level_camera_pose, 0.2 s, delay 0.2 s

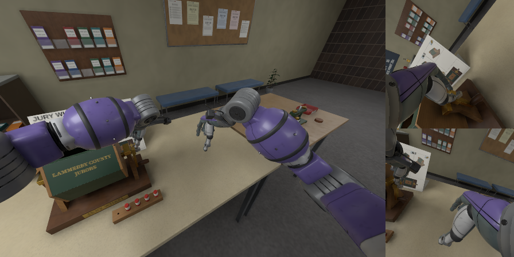R 35 327 389, -25 97 -7, -28 0 96, 48, tips 15 4 125, 15 91 125, 6 44 74, -10 41 66. L -238 367 414, -29 94 -18, 50 -1 -87, 2, tips 15 -35 125, 16 -59 125, 7 -45 63, -10 -43 56. Base. Head -15 35. Camera 1349, 0 57 82, 100 0 0
R509582347475597493472500596048t500500500i500500500m500500500r500500500 L441592353471594482550499413002t500500500i500500500m500500500r500500500 B500500500 E500500

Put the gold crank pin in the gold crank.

Rr500500499 L441593353471594482550499413000t502490497i501509497
